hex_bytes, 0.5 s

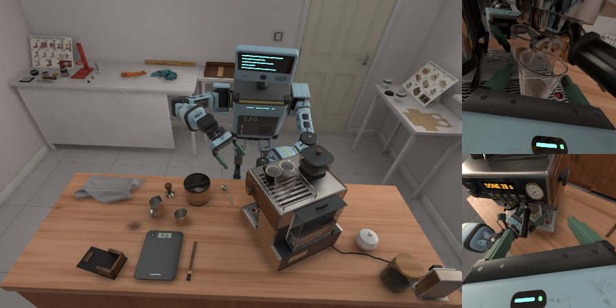R 42 780 849, 63 56 -54, -65 0 -76, 110. L 205 951 754, 5 13 -99, -100 0 -5, 96. Base. Camera 1075, 2 66 75, 100 -3 0

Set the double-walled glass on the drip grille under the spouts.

7878046FB8008008000007DB8026718008008001F8800800800
